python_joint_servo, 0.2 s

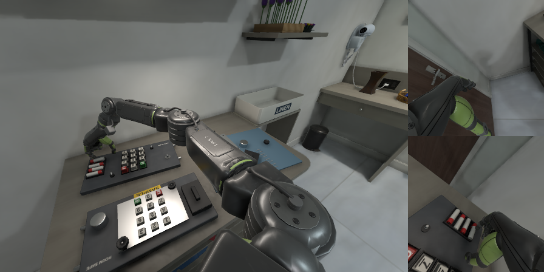R joints 89 26 -87 39 111 -62 -52, 686 -205 56, 9 -7 -99, 53 85 -1, 37, tips 15 11 124, 15 83 126, 6 43 74, -10 40 65, -21 39 59. L joints 18 86 21 111 87 -93 19, 386 445 226, 0 0 -100, -100 0 0, 96, tips 15 12 123, 21 -106 124, 4 -106 125, -13 -107 122, -28 -104 102. Torso joints 290. Base. Head -54 35. Camera 73 -70 476, 48 -66 -58, -81 -58 0
right.servo_j([1.560, 0.449, -1.514, 0.687, 1.934, -1.081, -0.914])
right.gripper.move(0.037)
right.move_thumb(0.015, 0.011, 0.124)
right.move_index(0.015, 0.083, 0.126)
right.move_middle(0.006, 0.043, 0.074)
right.move_ring(-0.010, 0.040, 0.065)
right.move_little(-0.021, 0.039, 0.059)
left.servo_j([0.315, 1.506, 0.361, 1.929, 1.524, -1.620, 0.336])
left.gripper.move(0.096)
left.move_thumb(0.015, 0.012, 0.123)
left.move_index(0.021, -0.106, 0.124)
left.move_middle(0.004, -0.106, 0.125)
left.move_ring(-0.013, -0.107, 0.122)
left.move_little(-0.028, -0.104, 0.102)
torso.move(0.290)
base.move(0.000, 0.000, 0.000)
head.move(-0.948, 0.614)

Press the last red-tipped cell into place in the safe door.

right.servo_j([1.536, 0.453, -1.489, 0.683, 1.926, -1.088, -0.924])
right.gripper.move(0.038)
right.move_little(-0.021, 0.039, 0.058)
left.servo_j([0.314, 1.502, 0.362, 1.928, 1.521, -1.622, 0.335])
